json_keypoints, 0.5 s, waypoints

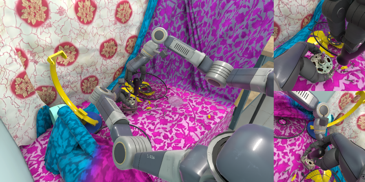R 630 -29 189, 0 2 -100, 37 93 2, 20, tips 15 28 124, 24 64 125, 6 62 124, -10 43 56, -22 42 51. L 675 -16 60, -28 -58 -76, -90 43 0, 68, tips 15 -6 125, 23 -88 125, 6 -89 126, -11 -43 56, -22 -42 51. Camera 74 441 675, 61 -52 -59, -66 -75 -2
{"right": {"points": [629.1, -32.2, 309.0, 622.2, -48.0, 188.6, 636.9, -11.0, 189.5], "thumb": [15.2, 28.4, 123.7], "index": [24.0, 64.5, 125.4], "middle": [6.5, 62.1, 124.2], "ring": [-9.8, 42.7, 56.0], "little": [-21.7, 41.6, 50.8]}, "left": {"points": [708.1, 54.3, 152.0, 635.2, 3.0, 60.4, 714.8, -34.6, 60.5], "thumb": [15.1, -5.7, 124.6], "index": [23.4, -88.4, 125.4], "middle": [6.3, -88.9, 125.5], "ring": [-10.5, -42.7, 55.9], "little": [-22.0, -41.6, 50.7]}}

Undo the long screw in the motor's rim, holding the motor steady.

{"right": {"points": [627.3, -56.7, 307.3, 630.9, -54.0, 186.7, 627.2, -29.3, 189.8], "thumb": [15.1, 37.9, 121.4], "index": [23.1, 56.6, 123.5], "middle": [5.6, 58.4, 123.4], "ring": [-9.9, 43.0, 55.9], "little": [-21.0, 40.9, 51.4]}, "left": {"points": [708.2, 54.5, 152.1, 641.9, 0.0, 60.5, 708.3, -31.2, 60.4], "thumb": [17.1, -48.6, 115.6], "index": [22.6, -68.3, 124.4], "middle": [6.1, -66.0, 120.5], "ring": [-10.8, -42.9, 55.8], "little": [-21.2, -40.8, 51.4]}}
